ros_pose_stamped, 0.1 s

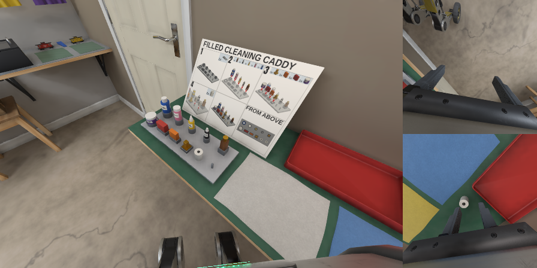R 108 -538 93, 0 0 -100, 98 19 0, 40. L 273 419 205, 0 0 -100, 0 100 0, 110. Base. Head -5 48. Camera 118 -7 414, 67 -6 -74, -9 -100 0
right_pose: {position: {x: 0.1080, y: -0.5381, z: 0.0931}, orientation: {x: 0.638, y: 0.770, z: 0.001, w: 0.001}}
right_gripper: {position: 0.0403}
left_pose: {position: {x: 0.2726, y: 0.4187, z: 0.2054}, orientation: {x: 0.000, y: 1.000, z: 0.000, w: 0.000}}
left_gripper: {position: 0.1100}
base: {forward: 0.0000, left: 0.0000, turn_left: 0.000}
head: {pan: -0.086, tilt: 0.837}

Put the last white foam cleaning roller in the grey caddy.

right_pose: {position: {x: 0.0921, y: -0.5478, z: 0.0651}, orientation: {x: 0.652, y: 0.758, z: 0.003, w: 0.000}}
left_pose: {position: {x: 0.2727, y: 0.4186, z: 0.2055}, orientation: {x: 0.000, y: 1.000, z: 0.000, w: 0.000}}
